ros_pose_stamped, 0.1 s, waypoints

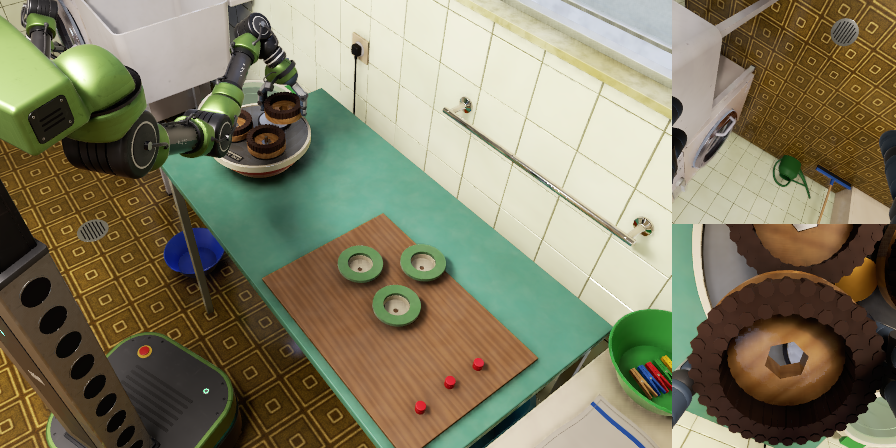R 713 -94 990, 0 -1 -100, -26 97 0, 100, tips 0 -58 145, 12 60 147, -12 59 147. L 532 686 953, 33 34 -88, -94 6 -33, 126, tips 0 75 145, 12 -74 147, -12 -74 147. Base. Camera -372 -949 1981, 58 36 -73, 53 -85 0
right_pose: {position: {x: 0.7131, y: -0.0944, z: 0.9898}, orientation: {x: 0.131, y: -0.991, z: 0.002, w: 0.002}}
right_gripper: {position: 0.1001}
right_thumb: {thumb_x: 0.0000, thumb_y: -0.0577, thumb_z: 0.1455}
right_index: {index_x: 0.0115, index_y: 0.0599, index_z: 0.1468}
right_middle: {middle_x: -0.0115, middle_y: 0.0591, middle_z: 0.1470}
left_pose: {position: {x: 0.5319, y: 0.6859, z: 0.9529}, orientation: {x: -0.685, y: 0.686, z: 0.004, w: 0.247}}
left_gripper: {position: 0.1261}
left_thumb: {thumb_x: 0.0000, thumb_y: 0.0752, thumb_z: 0.1454}
left_index: {index_x: 0.0115, index_y: -0.0741, index_z: 0.1465}
left_middle: {middle_x: -0.0115, middle_y: -0.0741, middle_z: 0.1465}
base: {forward: 0.0000, left: 0.0000, turn_left: 0.000}

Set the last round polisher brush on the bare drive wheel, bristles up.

right_pose: {position: {x: 0.7313, y: -0.0419, z: 0.9691}, orientation: {x: 0.153, y: -0.988, z: 0.001, w: -0.002}}
right_gripper: {position: 0.0857}
right_thumb: {thumb_x: 0.0000, thumb_y: -0.0352, thumb_z: 0.1458}
right_index: {index_x: 0.0115, index_y: 0.0402, index_z: 0.1479}
right_middle: {middle_x: -0.0115, middle_y: 0.0394, middle_z: 0.1481}
left_pose: {position: {x: 0.5317, y: 0.6851, z: 0.9534}, orientation: {x: -0.685, y: 0.686, z: 0.004, w: 0.248}}
base: {forward: -0.0005, left: -0.0004, turn_left: 0.000}
